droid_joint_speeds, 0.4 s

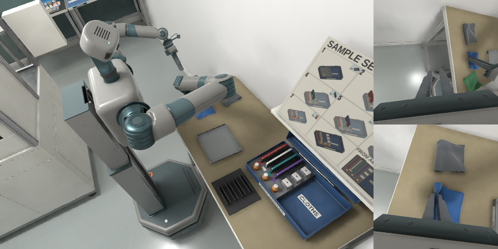R joints 80 -12 -115 102 53 -83 120, 470 166 18, 42 -1 -91, 6 -100 4, 10. L joints 67 89 -85 110 107 -58 14, 460 471 117, 14 -42 -89, 0 -90 43, 23. Torso joints 748. Base. Camera 135 -803 1078, 12 63 -77, 90 -40 -18

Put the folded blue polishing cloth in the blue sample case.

[0.00, 0.01, 0.00, 0.01, -0.01, 0.00, 0.00, 0.97, 0.00, 0.00, 0.00, 0.00, 0.00, 0.00, 0.00, 0.82, 0.000, 0.000, 0.000, 0.000]
